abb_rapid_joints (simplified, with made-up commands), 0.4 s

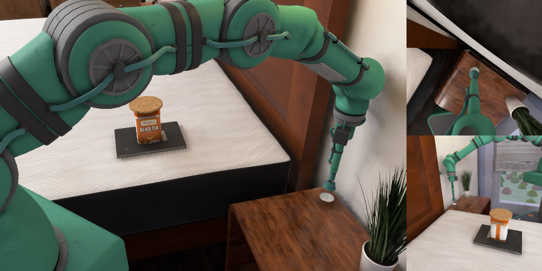R joints 26 65 15 43 -19 68 -44, 714 -318 51, 0 0 -100, 0 -100 0, 40. Torso joints 391. Camera -56 -382 674, 72 42 -55, 51 -86 0
MoveAbsJ [25.9,64.7,14.6,42.7,-18.6,67.9,-44.5], v10, fine, tool0;
g_MoveTo 40.0;
Set_torso [390.8];

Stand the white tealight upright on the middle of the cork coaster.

MoveAbsJ [25.9,65.6,14.7,42.3,-18.4,67.3,-44.2], v20, fine, tool0;
